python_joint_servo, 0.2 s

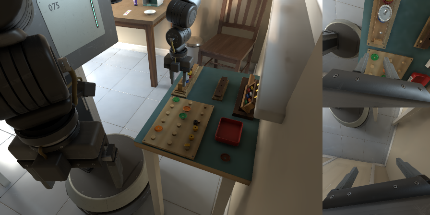R joints 131 46 -126 111 -76 24 -150, 480 -370 272, 0 0 -100, 88 47 0, 110. L joints 100 29 -119 131 -66 -8 101, 390 213 80, 0 0 -100, 100 7 0, 43. Torso joints 691. Camera 696 -455 588, -39 64 -66, 88 48 -5
right.servo_j([2.295, 0.811, -2.205, 1.929, -1.335, 0.420, -2.615])
right.gripper.move(0.110)
left.servo_j([1.748, 0.515, -2.074, 2.281, -1.157, -0.146, 1.771])
left.gripper.move(0.043)
torso.move(0.691)

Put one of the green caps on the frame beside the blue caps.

right.servo_j([2.295, 0.810, -2.204, 1.930, -1.335, 0.420, -2.613])
left.servo_j([1.676, 0.431, -2.069, 2.212, -1.144, -0.189, 1.790])
